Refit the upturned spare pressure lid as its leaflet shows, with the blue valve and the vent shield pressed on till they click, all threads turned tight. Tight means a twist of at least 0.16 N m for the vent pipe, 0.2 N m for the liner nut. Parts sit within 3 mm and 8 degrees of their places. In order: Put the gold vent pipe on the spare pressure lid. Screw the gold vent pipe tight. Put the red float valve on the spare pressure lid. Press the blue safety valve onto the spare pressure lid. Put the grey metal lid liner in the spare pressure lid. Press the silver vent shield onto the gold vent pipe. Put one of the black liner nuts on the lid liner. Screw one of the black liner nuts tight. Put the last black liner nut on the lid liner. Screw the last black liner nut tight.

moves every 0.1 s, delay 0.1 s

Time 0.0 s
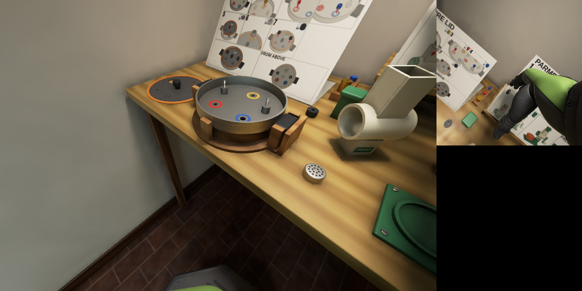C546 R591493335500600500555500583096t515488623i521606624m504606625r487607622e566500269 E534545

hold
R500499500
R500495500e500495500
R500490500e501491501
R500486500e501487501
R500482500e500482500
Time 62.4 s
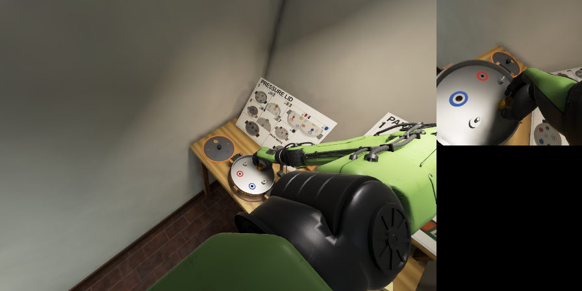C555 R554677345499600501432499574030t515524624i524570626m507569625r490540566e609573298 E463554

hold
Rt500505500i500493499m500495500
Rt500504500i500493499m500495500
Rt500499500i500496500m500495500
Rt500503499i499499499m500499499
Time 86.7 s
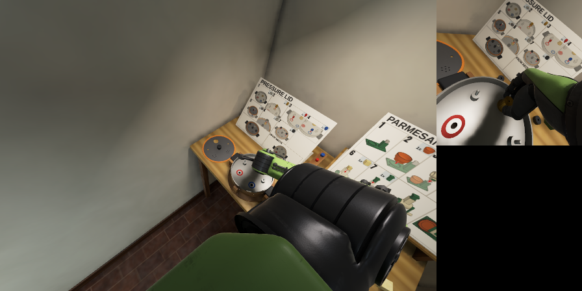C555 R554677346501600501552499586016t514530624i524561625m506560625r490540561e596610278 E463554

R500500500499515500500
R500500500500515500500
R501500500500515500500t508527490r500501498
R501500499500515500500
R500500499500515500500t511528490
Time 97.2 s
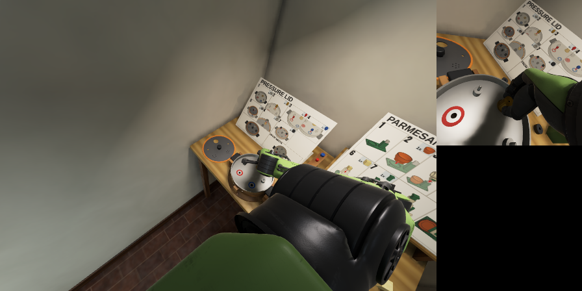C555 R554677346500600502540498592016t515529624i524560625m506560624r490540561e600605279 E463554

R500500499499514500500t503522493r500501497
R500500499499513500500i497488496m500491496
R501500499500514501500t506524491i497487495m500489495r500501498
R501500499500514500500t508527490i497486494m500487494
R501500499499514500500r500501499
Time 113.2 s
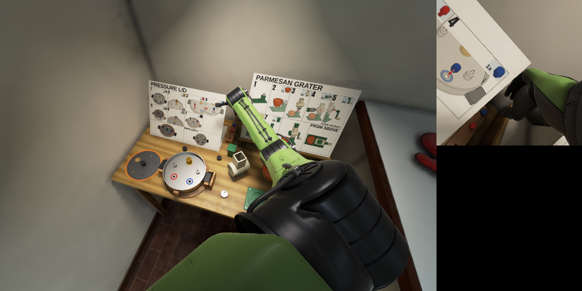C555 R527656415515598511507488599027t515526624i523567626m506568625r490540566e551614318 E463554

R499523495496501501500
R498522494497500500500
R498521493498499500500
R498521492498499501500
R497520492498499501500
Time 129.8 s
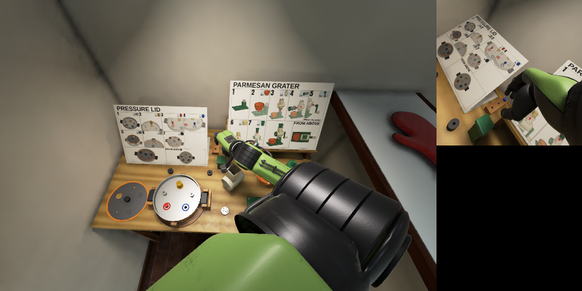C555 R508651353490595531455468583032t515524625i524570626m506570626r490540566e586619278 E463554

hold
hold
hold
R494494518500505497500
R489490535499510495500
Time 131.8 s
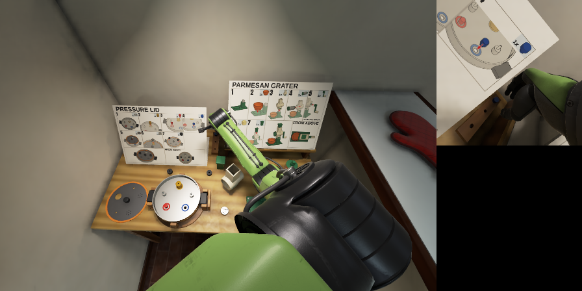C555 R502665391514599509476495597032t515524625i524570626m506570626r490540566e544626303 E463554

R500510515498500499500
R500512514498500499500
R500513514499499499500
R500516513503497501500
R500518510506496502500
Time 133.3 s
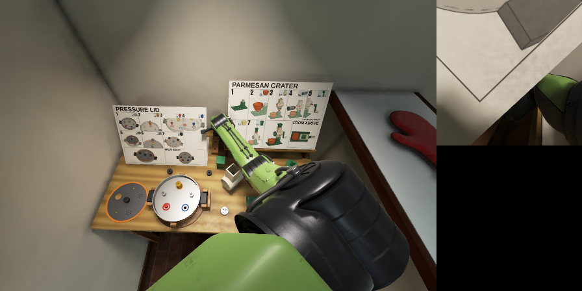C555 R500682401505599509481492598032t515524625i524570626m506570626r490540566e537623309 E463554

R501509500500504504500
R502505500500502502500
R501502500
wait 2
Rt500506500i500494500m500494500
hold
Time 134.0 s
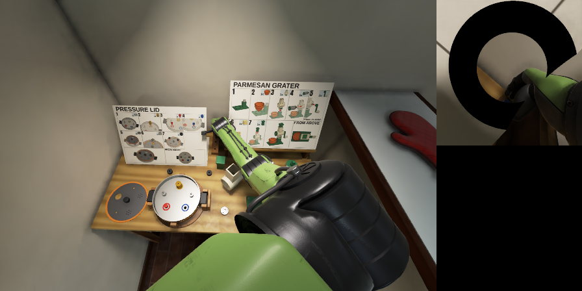C555 R500685401501600509486491599032t515524625i524570626m506570626r490540566e536623309 E463554

Rt500506500i500494500m500494500
Rt500505500i500494500m500494500
Rt500505500i500494500m500494500
Rt500506499i500494499m500494499
Rt500500499i500493499m500493499
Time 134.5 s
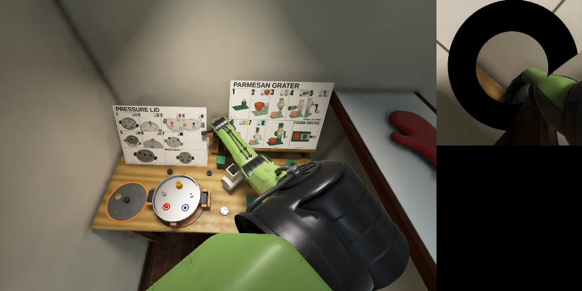C555 R500685401501600509486491599014t515531625i524560626m506560626r490540566e536623309 E463554

Rt500505498i499498499m500497498
Rt501511497i499497499m500497498r500500498
Rt502517496i499497499m499497498r500500497
Rt501514496i499495498m499495498r500500497
Rr500500497
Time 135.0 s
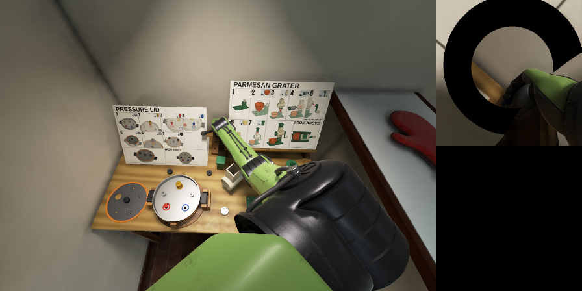C555 R500686401501600509486491599011t515533624i524559626m506559626r490540564e536623309 E463554

Ri498493497m500494497r500500497
Rr500500497
hold
R500499500r500501497
R500496500
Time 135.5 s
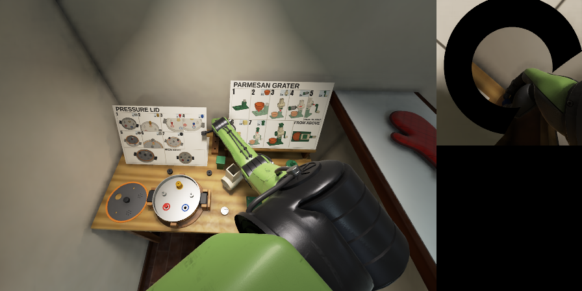C555 R500686401501600509486491599011t515533624i524559625m506558625r490540559e536623309 E463554

R500493500
R499491500500501500500i499494499r500501499
R499488500
R500483500500502500500
R500481496500501499500t501512497i499494498r500501499
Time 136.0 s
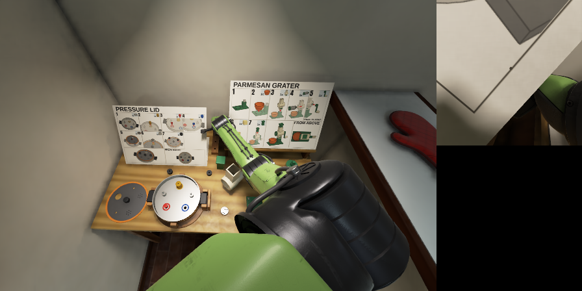C555 R500682401501600509487491599011t515533624i524559626m506559625r490542557e537623308 E463554

R499484491500498498500
R498486486500497497500
R498486484500496497500
R498486483500496497500
R498486483500496497500
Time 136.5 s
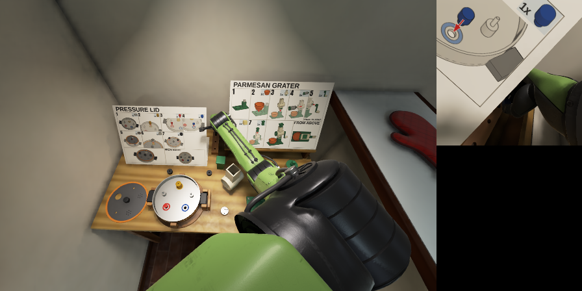C555 R500673396504599510484491598011t515533625i524558626m506559625r490543556e541625305 E463554

R499486483500497498500
R500487482501497499500
R502487481502497499500
R503487480503497500500
R503487480504497500500
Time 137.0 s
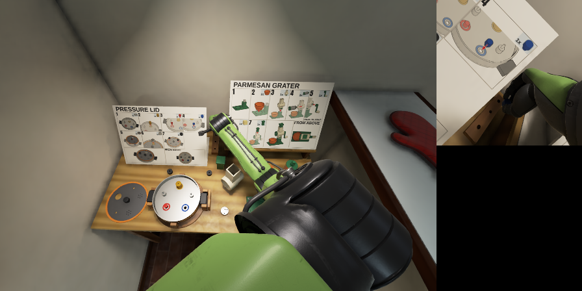C555 R501666387507599512478490597011t515533625i524558626m506559625r490543556e548628299 E463554

R503487479503496500500
R503487478504496500500
R503487477504495501500
R504487475505494501500
R504486474505493501500
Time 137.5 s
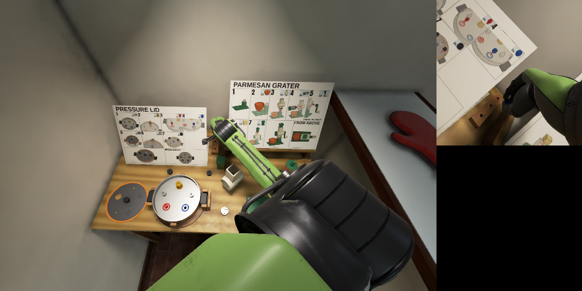C555 R503658376505598520471482594011t515533625i524558626m506559625r490543556e558629291 E463554

R507486471506491501500
R511488467508489501500
R517492467508486500500i499494497m500495498
R523498471507484499500
R526506477505482497500
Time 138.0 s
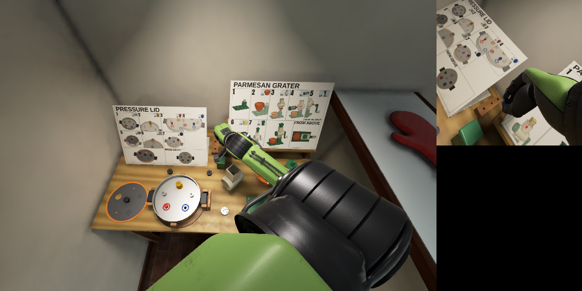C555 R508651361499594533455470584011t515533625i524558625m506559625r490543556e579623282 E463554

R526511484502482495500
R525514488500483493500
R524515489499483493500
R524516489498483492500
R524517488498483492500
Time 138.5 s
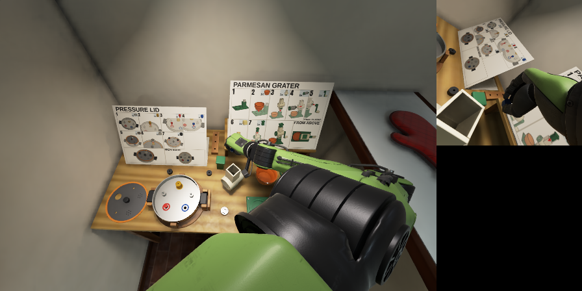C555 R521657353496593536428472564011t515533625i524558625m506559625r490543556e603598287 E463554

R518513491498487494500
R509506496499494497500
hold
hold
R500499499
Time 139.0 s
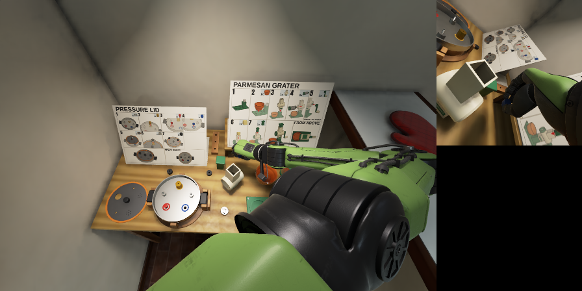C555 R528662349498594534416480550011t515533625i524558625m506559625r490543556e607586292 E463554

R501495499e500493501
R501487500e500486501
R500479500500500500500e500478502
R500474499e500473505
R500472499e500470506
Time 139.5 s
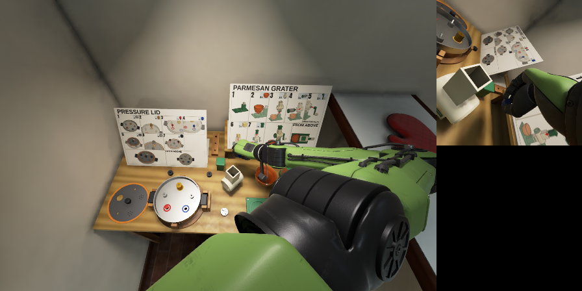C555 R528662350498594533416480550011t515533625i524558625m506559625r490543556e607585293 E463554

R501473499e500472505
R501478500e500478499
R501485499e500488493
R500493499
hold
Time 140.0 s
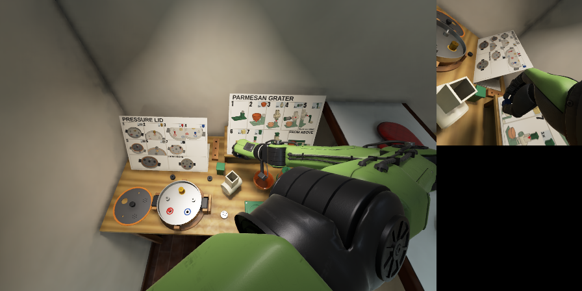C555 R528662349498594533416481550011t515533625i524558625m506559625r490543556e607585293 E463554

hold
hold
hold
B500500501
B499500506
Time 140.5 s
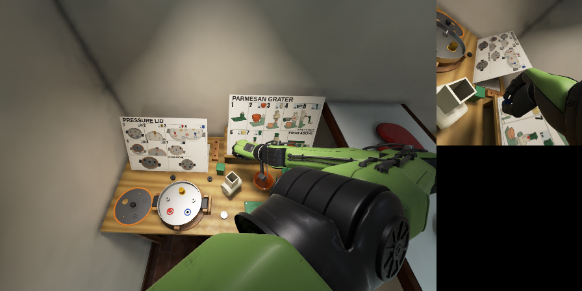C555 R528662349498594533416481550011t515533625i524558625m506559625r490543556e607585292 E463554

B498500514
B496500524
B495500532
B494500541
B494500549
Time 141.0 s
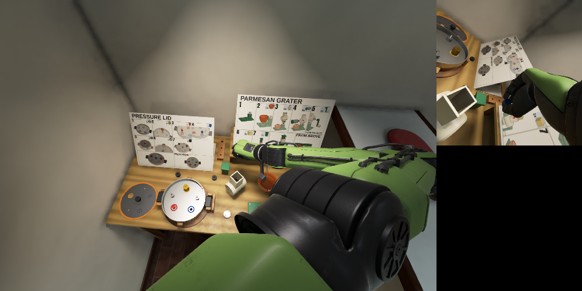C555 R528662349498594533416480550011t515533625i524558625m506559625r490543556e607585292 E463554

R499499500 B493500556
B492499563
R499499500500499500500 B491499569
B491499573
B490499577
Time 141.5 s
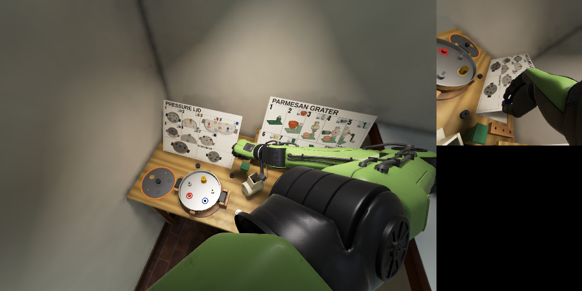C555 R528662349498594534416480550011t515533625i524558625m506559625r490543556e607585292 E463554

B490499581
Rt502513496i498494499m500496499 B490499582
B490499582
B490499583
B490499581
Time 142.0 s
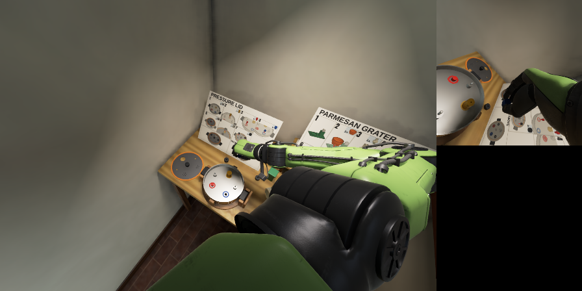C555 R528662349498594533415480550011t515533624i524559626m506559626r490543556e607585293 E463554

Ri499493497m499494497 B491499578
B491499573
B492499568
B493499562
B494499556
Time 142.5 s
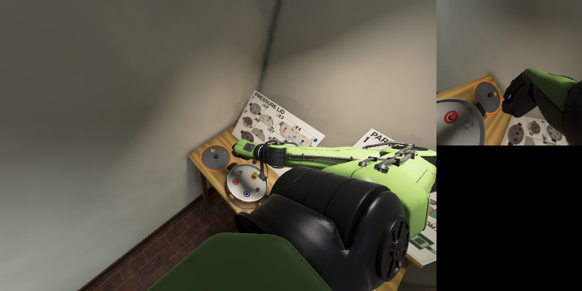C555 R528662349498594533415481550011t515533624i524559625m506559625r490543556e608585293 E463554

B494499548
R500500500 B495499540
B497499530
B499499520
R501501500 B500499512
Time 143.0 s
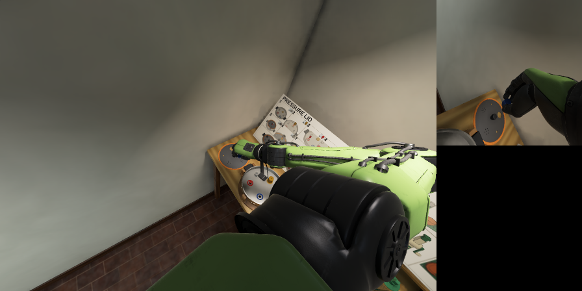C555 R528662349498594534415481550011t515533624i524559625m506559625r490543556e607585293 E463554

hold
hold
hold
R502502497500499499500 B500500500
R510513485499494496500
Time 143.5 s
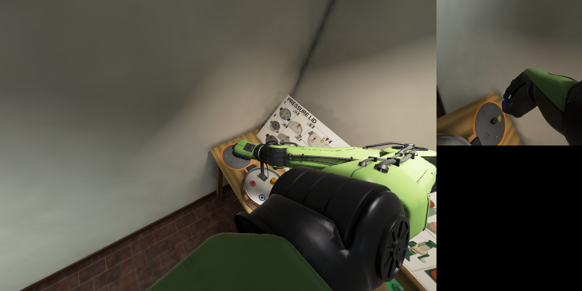C555 R528662349498594533415481550011t515533624i524559625m506559625r490543556e607585293 E463554

R521525471498488493500
R528531464497487492500t500512496m500495498
R530530462496488494500
R530528462494492497500
R531526463491497500500
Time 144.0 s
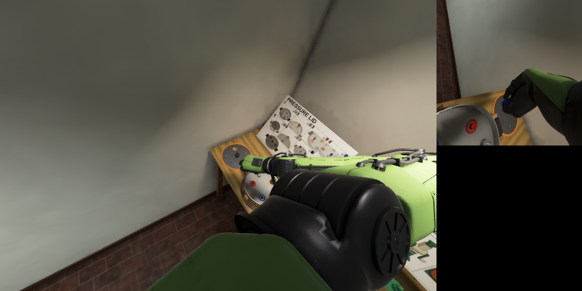C555 R539674335502595530407491535011t515533624i524559625m506559625r490543556e610583287 E463554

R530523467489502504500
R528519471487506508500
R524516476487510510500
R519513482489512510500
R510516490494515506500
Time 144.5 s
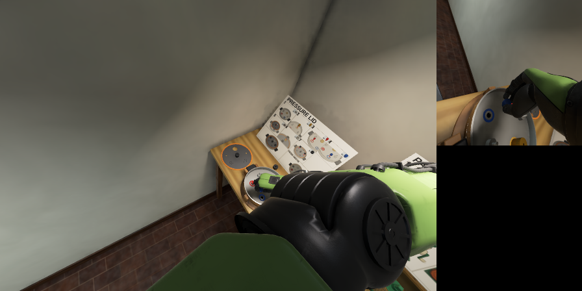C555 R554686318494599511409490541011t514533624i524559625m506559625r490543556e614582278 E463554

R503520496499517502500
R499515498500512500500
hold
hold
hold
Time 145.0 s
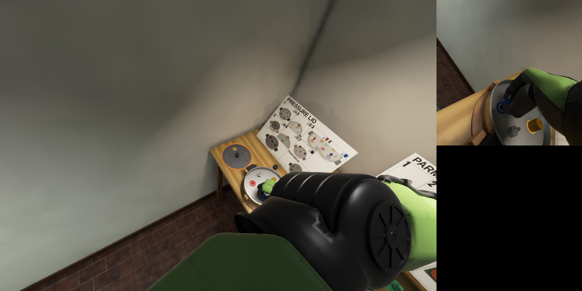C555 R557693315490599508421487560011t514533624i524559625m506559625r490543556e612590267 E463554

R500500501
R500500500
R500502500501501500500
R500505500501503500500
R499505501500503500500
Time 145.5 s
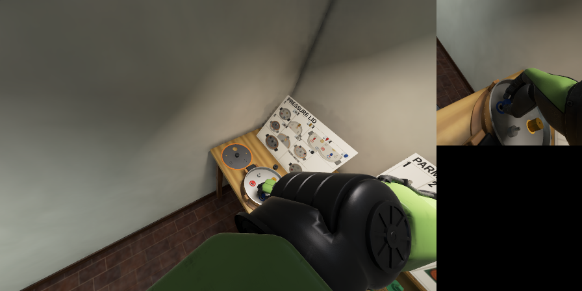C555 R557693315490599509421487560011t514533624i524559625m506559625r490543556e612591267 E463554

R499504501500503500500
R500503500500502500500
R500503499500502500500
R500504500500502500500
R500504500500503500500t502512496
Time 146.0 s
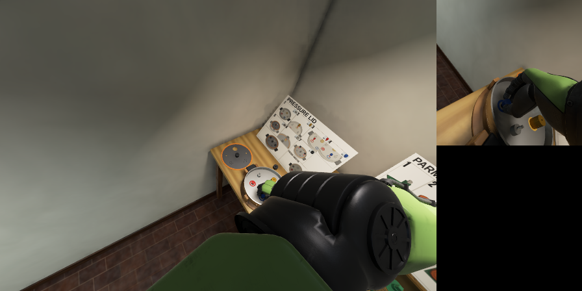C555 R557695315490599509424487564011t514533624i524559625m506559625r490543556e610593264 E463554

R500503500
hold
hold
hold
R500502501500501500500t503520493i498490496m500492496r500500501
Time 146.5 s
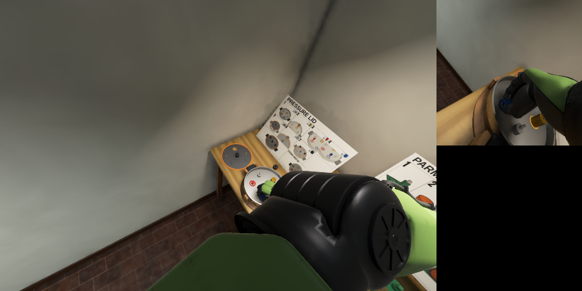C555 R557696316491599509426487565011t514533624i524558625m506559625r490543556e610595263 E463554

R500503501500502500500t505531487i497484494m500487494
R500504500500502500500t505533485i497483493m499486493
R500505500500502500500
R500506501500502500500r500500499
R500506502500502500500m501486493
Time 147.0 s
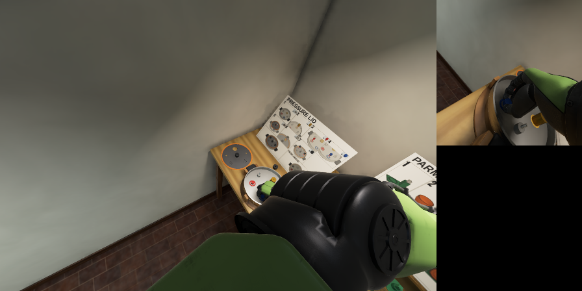C555 R557697316491599510427487567008t514534623i525556625m504558625r490543557e609596262 E463554

R500506502500502500500i496486494m501485493
R500507502500502500500
hold
hold
R500504502t505528488i495487495m500485493
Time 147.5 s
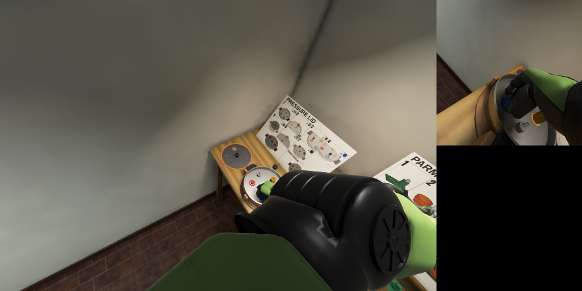C555 R556698317492599510429487569007t513535623i525557625m505559625r490543556e608597262 E463554

R500502503500500501500t505525491i496488496m501487494
R500500503500499501500t504522492i497489496m501488495
R500499502t504521493i497489496m501489495
R499499502501499501500t503520493i497490496
Rt503519493i497491496m499490495
